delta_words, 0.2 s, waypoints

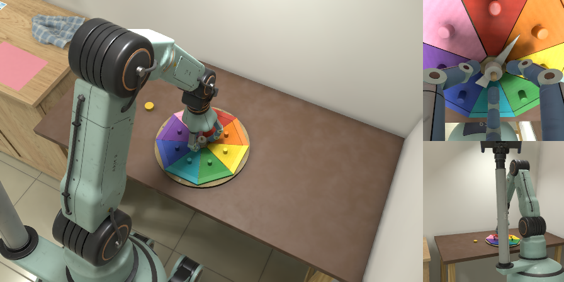R -32 981 632, 3 100 -2, 56 -3 -83, 41, tips 0 -29 147, 24 14 147, -24 14 146. Base. Camera 1025, 0 84 54, 100 0 0

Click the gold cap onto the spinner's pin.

R left 4 up 23 away 4 open 1t500500500i500500500m500500500 B500500500
